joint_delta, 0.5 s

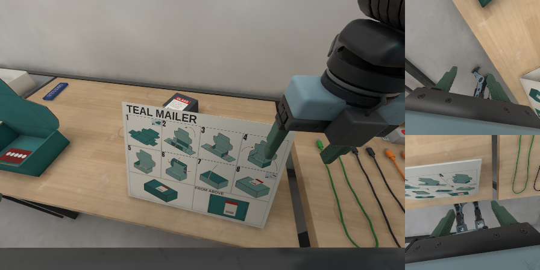R joints 141 44 -84 130 -60 96 -86, 329 -157 1102, 0 0 -100, -9 -100 0, 83. L joints 130 107 -94 131 -87 100 -126, 282 482 972, 0 0 -100, 50 -87 0, 68. Torso joints 415. Base. Head 0 50. Camera 187 0 1317, 64 0 -77, 0 -100 0

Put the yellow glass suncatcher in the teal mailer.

R497540515441483554395500 L500499500501500500502500 B500500500
